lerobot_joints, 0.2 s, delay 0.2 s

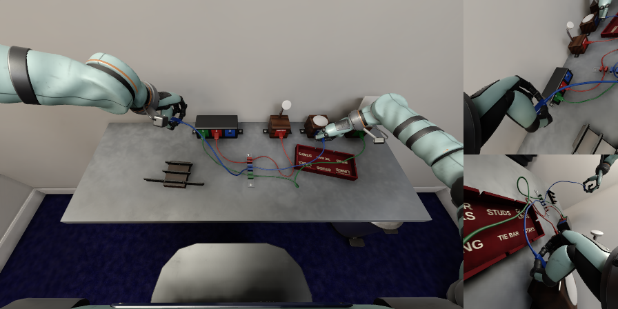R joints 47 59 -41 63 141 -85 -79, 536 -334 28, 21 12 -97, -10 99 10, 2, tips 15 28 90, 15 48 91, 5 38 52. L joints -63 146 70 119 82 -48 78, 464 142 201, 0 -2 -100, -92 39 0, 5, tips 15 -27 90, 16 -50 91, 6 -38 53. Torso joints 244. Base. Head 0 50. Camera 134 -1 556, 54 0 -84, 0 -100 0
{"right_j1.pos": 46.7, "right_j2.pos": 58.7, "right_j3.pos": -41.3, "right_j4.pos": 63.2, "right_j5.pos": 140.7, "right_j6.pos": -84.7, "right_j7.pos": -79.2, "right_grip.pos": 3, "right_thumb_x.pos": 14.7, "right_thumb_y.pos": 28.3, "right_thumb_z.pos": 89.8, "right_index_x.pos": 15.4, "right_index_y.pos": 48.2, "right_index_z.pos": 90.9, "right_middle_x.pos": 5.0, "right_middle_y.pos": 37.9, "right_middle_z.pos": 52.4, "left_j1.pos": -62.9, "left_j2.pos": 146.1, "left_j3.pos": 69.6, "left_j4.pos": 118.9, "left_j5.pos": 81.7, "left_j6.pos": -47.6, "left_j7.pos": 78.1, "left_grip.pos": 6, "left_thumb_x.pos": 15.5, "left_thumb_y.pos": -26.8, "left_thumb_z.pos": 89.8, "left_index_x.pos": 15.7, "left_index_y.pos": -50.0, "left_index_z.pos": 91.5, "left_middle_x.pos": 5.6, "left_middle_y.pos": -38.1, "left_middle_z.pos": 52.6, "t1.pos": 243.8, "forward.pos": 0.0, "left.pos": 0.0, "turn_left.pos": 0.0, "pan.pos": -0.1, "tilt.pos": 49.9}

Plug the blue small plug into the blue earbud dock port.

{"right_j1.pos": 46.6, "right_j2.pos": 58.8, "right_j3.pos": -41.3, "right_j4.pos": 63.6, "right_j5.pos": 140.6, "right_j6.pos": -84.5, "right_j7.pos": -79.1, "right_grip.pos": 0, "right_thumb_x.pos": 15.0, "right_thumb_y.pos": 36.5, "right_thumb_z.pos": 85.9, "right_index_x.pos": 17.4, "right_index_y.pos": 39.8, "right_index_z.pos": 85.5, "right_middle_x.pos": 5.0, "right_middle_y.pos": 37.9, "right_middle_z.pos": 52.4, "left_j1.pos": -62.8, "left_j2.pos": 145.8, "left_j3.pos": 69.6, "left_j4.pos": 118.9, "left_j5.pos": 81.9, "left_j6.pos": -47.5, "left_j7.pos": 77.7, "left_grip.pos": 0, "left_thumb_x.pos": 16.7, "left_thumb_y.pos": -36.0, "left_thumb_z.pos": 85.6, "left_index_x.pos": 16.6, "left_index_y.pos": -41.6, "left_index_z.pos": 87.0, "left_middle_x.pos": 5.6, "left_middle_y.pos": -38.1, "left_middle_z.pos": 52.5, "t1.pos": 243.8, "forward.pos": 0.0, "left.pos": -0.2, "turn_left.pos": 0.0, "pan.pos": -0.1, "tilt.pos": 49.9}
